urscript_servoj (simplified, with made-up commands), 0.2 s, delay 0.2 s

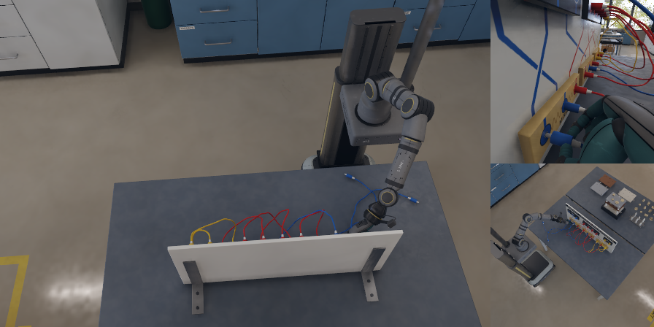R joints -17 55 -36 83 -46 16 151, 659 -179 69, 67 -1 -74, -3 -100 0, 4, tips 14 25 91, 15 45 93, 5 38 54. Torso joints 571. Base. Camera 1235 -551 1574, -54 0 -84, 6 100 -3
servoj([-0.2890, 0.9575, -0.6322, 1.4555, -0.8054, 0.2756, 2.6391])
rq_move(243)
set_thumb([0.014, 0.025, 0.091])
set_index([0.015, 0.045, 0.093])
set_middle([0.005, 0.038, 0.054])
set_torso([0.571])
set_base([0.000, 0.000, 0.0000])

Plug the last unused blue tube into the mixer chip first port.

servoj([-0.2805, 0.9765, -0.6237, 1.4202, -0.7920, 0.3011, 2.6434])
rq_move(255)
set_thumb([0.016, 0.042, 0.082])
set_index([0.020, 0.029, 0.081])
